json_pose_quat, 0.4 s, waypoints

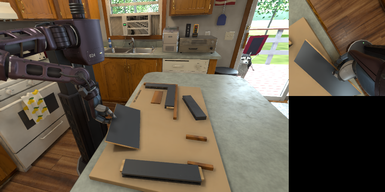R 405 -238 64, 75 41 -51, -41 -31 -86, 1, tips 13 35 102, 20 49 104, 3 48 104, -9 34 48, -18 34 43. Base. Camera 730 -560 400, -43 77 -48, 88 47 -3
{"arm": {"position": [0.405, -0.238, 0.064], "rotation": [0.414, -0.764, 0.417, -0.268], "gripper": 0.001, "thumb": [0.013, 0.035, 0.102], "index": [0.020, 0.049, 0.104], "middle": [0.003, 0.048, 0.104], "ring": [-0.009, 0.034, 0.048], "little": [-0.018, 0.034, 0.043]}, "base": [0.000, 0.000, 0.000]}

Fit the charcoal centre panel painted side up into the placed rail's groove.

{"arm": {"position": [0.407, -0.233, 0.102], "rotation": [0.428, -0.761, 0.392, -0.291], "gripper": 0.000, "thumb": [0.015, 0.053, 0.093], "index": [0.018, 0.042, 0.101], "middle": [0.005, 0.037, 0.099], "ring": [-0.009, 0.035, 0.048], "little": [-0.018, 0.035, 0.043]}}
